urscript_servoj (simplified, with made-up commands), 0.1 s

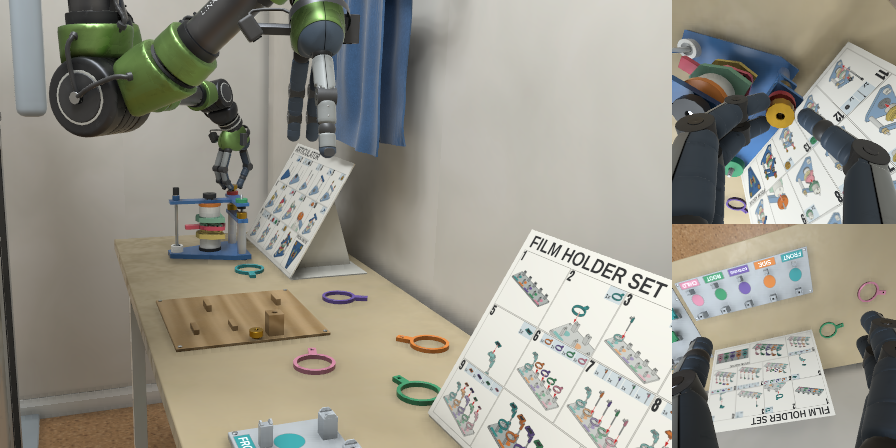R joints 38 -4 135 -35 -105 -138, 301 -469 401, 0 1 -100, 14 99 1, 126, tips 0 -75 146, 12 74 147, -12 74 147. L joints 48 13 74 15 -51 156, 448 598 169, -2 -1 -100, 87 49 -2, 24, tips 0 21 146, 12 -21 147, -12 -19 147. Torso joints 840. Base. Camera 36 -1241 481, 35 91 -22, 94 -35 3
right: servoj([0.6651, -0.0764, 2.3632, -0.6125, -1.8405, -2.4001])
right: rq_move(0)
right: set_thumb([0.000, -0.075, 0.146])
right: set_index([0.012, 0.074, 0.147])
right: set_middle([-0.012, 0.074, 0.147])
left: servoj([0.8387, 0.2338, 1.2851, 0.2621, -0.8872, 2.7165])
left: rq_move(207)
left: set_thumb([0.000, 0.021, 0.146])
left: set_index([0.012, -0.021, 0.147])
left: set_middle([-0.012, -0.019, 0.147])
set_torso([0.840])
set_base([0.000, 0.000, 0.0000])

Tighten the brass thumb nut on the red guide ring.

left: rq_move(248)
left: set_thumb([0.000, 0.007, 0.140])
left: set_index([0.012, -0.010, 0.143])
left: set_middle([-0.012, -0.008, 0.143])
set_base([0.000, 0.000, 0.0001])
